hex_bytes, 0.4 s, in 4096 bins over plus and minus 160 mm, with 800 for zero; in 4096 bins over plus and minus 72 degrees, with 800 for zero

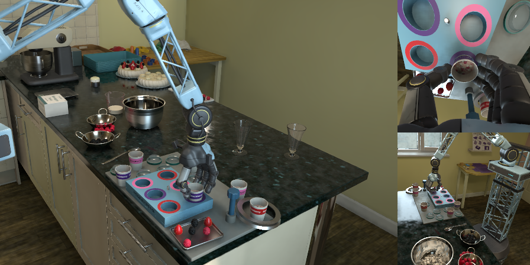R 24 695 1097, 3 100 2, 68 -3 73, 53, tips 0 -38 176, 30 34 178, 0 39 178, -30 34 178. Camera 782, 2 41 91, 100 -5 0

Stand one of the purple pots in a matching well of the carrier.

7FC80778180080080091080079280280086E80180085980280086E800
